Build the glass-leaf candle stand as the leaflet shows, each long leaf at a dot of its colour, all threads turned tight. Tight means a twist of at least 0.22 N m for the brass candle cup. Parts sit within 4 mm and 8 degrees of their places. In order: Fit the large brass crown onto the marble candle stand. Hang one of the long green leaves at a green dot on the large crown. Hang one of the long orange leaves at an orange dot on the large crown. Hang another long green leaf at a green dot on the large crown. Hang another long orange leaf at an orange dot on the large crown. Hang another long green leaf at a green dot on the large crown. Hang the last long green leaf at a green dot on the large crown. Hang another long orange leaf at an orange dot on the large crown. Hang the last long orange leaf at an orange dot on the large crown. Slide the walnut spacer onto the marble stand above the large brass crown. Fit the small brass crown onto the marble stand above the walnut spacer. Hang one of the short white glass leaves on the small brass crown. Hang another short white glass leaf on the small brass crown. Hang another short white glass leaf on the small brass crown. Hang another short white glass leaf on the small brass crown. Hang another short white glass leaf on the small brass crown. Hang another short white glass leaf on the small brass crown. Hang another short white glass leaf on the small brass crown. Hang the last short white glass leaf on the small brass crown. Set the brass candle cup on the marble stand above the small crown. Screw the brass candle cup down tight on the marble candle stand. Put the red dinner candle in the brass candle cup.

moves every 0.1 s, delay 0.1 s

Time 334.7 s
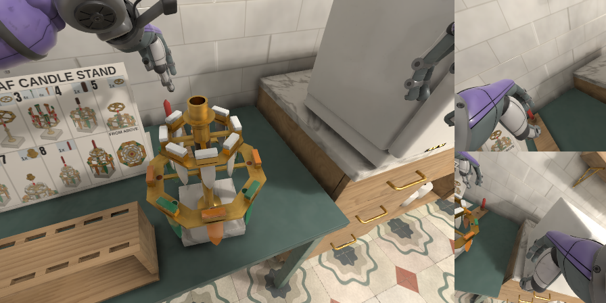C545 R569531310500600500489500599041t515519624i523575625m507575626r490540566e615537258 L469547360519596520528514405040t515480625i523426626m506426625r490460567e402513289

L490517520502482497500
L490516520501482497500
L491517520501482496500
L491516520501482496500
L490517521501482496500
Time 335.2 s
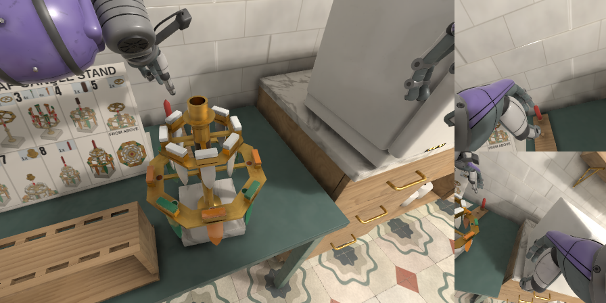C545 R569531310500600500489500599041t515519624i523575625m507575626r490540566e615537258 L464557372518594528559512420040t515480625i523426626m506426625r490460567e409516295

L490516520501482496500
L490517520501482496500
L491517521502482496500
L491516520501482496500e519506510
L491516520501482496500e521506510
